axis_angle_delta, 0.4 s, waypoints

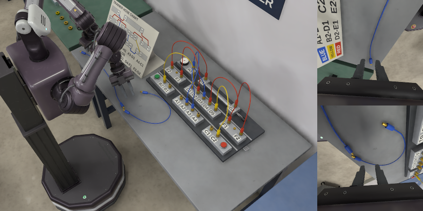R 344 -159 94, 1 -53 -85, 91 -34 22, 26. L 346 249 96, -3 35 -93, -97 -24 -7, 26. Base. Camera -75 -1072 1333, 32 50 -80, 81 -58 -4

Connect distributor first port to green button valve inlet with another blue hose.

right position: -3.7 3.4 -3.5; rotation: -0.41 0.68 0.61 22.4
left position: -1.8 7.7 -3.8; rotation: 0.87 0.41 -0.29 16.3
base: 0.0 0.0 0.0
